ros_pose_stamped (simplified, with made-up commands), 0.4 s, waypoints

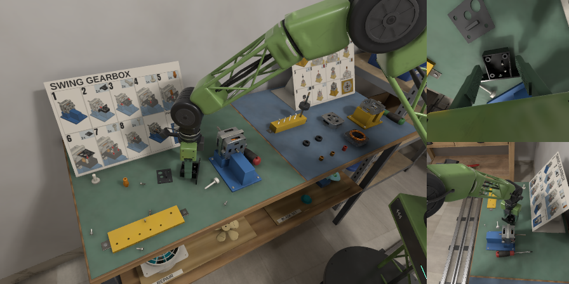R 920 -37 27, 0 0 -100, 17 -99 0, 68. Base. Camera 794 536 680, 7 -74 -67, -98 -16 8
pose: {position: {x: 0.9205, y: -0.0369, z: 0.0266}, orientation: {x: 0.996, y: 0.086, z: -0.001, w: 0.000}}
gripper: {position: 0.0680}
base: {forward: 0.0000, left: 0.0000, turn_left: 0.000}

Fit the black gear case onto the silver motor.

pose: {position: {x: 0.9203, y: -0.0367, z: 0.0104}, orientation: {x: 0.996, y: 0.086, z: 0.000, w: 0.000}}
base: {forward: -0.0001, left: 0.0000, turn_left: 0.000}
